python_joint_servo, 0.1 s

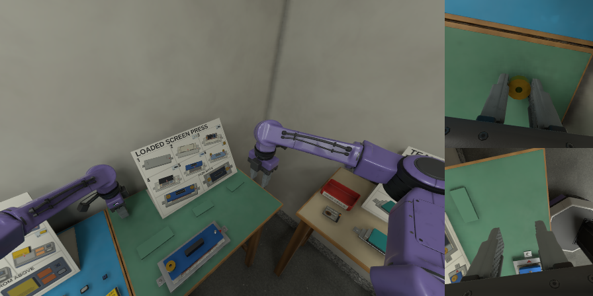R joints 106 60 75 101 -49 -106 -38, 510 -291 175, 0 0 -100, -93 -38 0, 44. L joints 92 30 65 60 -52 -82 -17, 629 243 33, 0 0 -100, 93 37 0, 29. Torso joints 741. Base. Camera 133 -25 670, 75 -24 -62, -30 -95 0
right.servo_j([1.852, 1.047, 1.304, 1.768, -0.855, -1.849, -0.671])
right.gripper.move(0.044)
left.servo_j([1.597, 0.515, 1.132, 1.050, -0.911, -1.440, -0.296])
left.gripper.move(0.029)
torso.move(0.741)
base.move(0.000, 0.000, 0.000)

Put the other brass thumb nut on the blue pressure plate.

right.servo_j([1.853, 1.048, 1.304, 1.770, -0.856, -1.849, -0.669])
left.servo_j([1.719, 0.600, 1.109, 1.244, -0.885, -1.494, -0.186])
left.gripper.move(0.020)
